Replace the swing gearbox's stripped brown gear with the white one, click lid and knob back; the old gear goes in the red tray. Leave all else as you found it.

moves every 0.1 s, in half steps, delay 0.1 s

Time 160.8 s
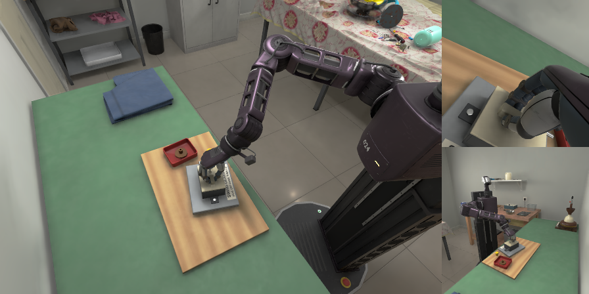C551 R497663349498599484401496484007t513529604i520549606m506550605r492536547l482535543e545599420

R502504499
R502510499
R504518498
R502524499
R502528499
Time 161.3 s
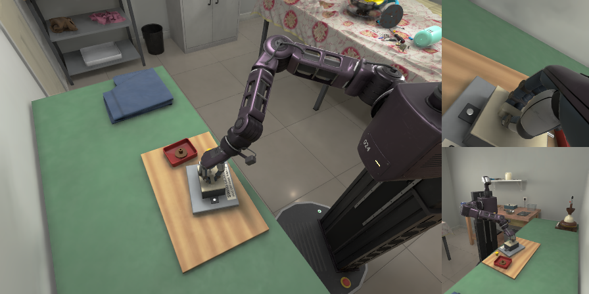C551 R497663349498599483401495484007t513529604i520549606m506549604r492536547l482535543e545599420

R502532499
R502534499
hold
hold
R501522497
R501514497
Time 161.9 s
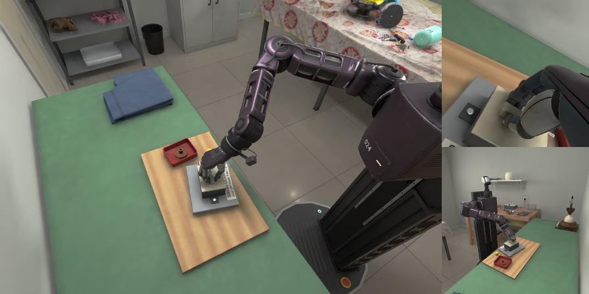C551 R498663349497599483401495484007t513530604i520549606m506550604r492536547l482535543e545600420

R501504497
R502496499
R502494499
hold
hold
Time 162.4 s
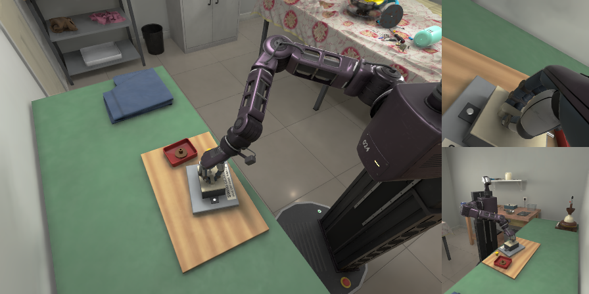C551 R497663349499599484401496484007t513529604i520549606m506550605r492536547l482535543e545599420

Rt502515495i498491497m499492497
Rt500505499i500497499m500497499
Rt500499500i500501500m500501500
Rt500497500i500503500m500503500
Rt500496500i500505500m500505500
Rt500489499i500513499m500512499r500499504l500500501
Rt500491500i500510499m499509500r500499503l500498504
Rm499505500r500498506l500499503
